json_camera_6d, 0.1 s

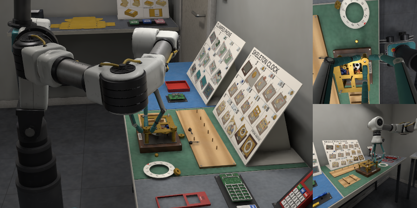R -32 79 1383, 0 92 38, -89 -17 42, 25, tips 0 -19 200, 17 9 199, -16 10 200. Camera 683, -1 -92 -38
{"arm": {"position": [-0.032, 0.079, 1.383], "rotation": [-0.451, 0.344, -0.824, -0.893, -0.172, 0.416], "gripper": 0.025, "thumb": [0.000, -0.019, 0.200], "index": [0.017, 0.009, 0.199], "middle": [-0.016, 0.010, 0.200]}}

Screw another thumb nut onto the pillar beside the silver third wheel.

{"arm": {"position": [-0.033, 0.079, 1.383], "rotation": [0.246, 0.365, -0.898, -0.969, 0.100, -0.224], "gripper": 0.027, "thumb": [0.000, -0.020, 0.200], "index": [0.017, 0.009, 0.199], "middle": [-0.017, 0.010, 0.200]}}
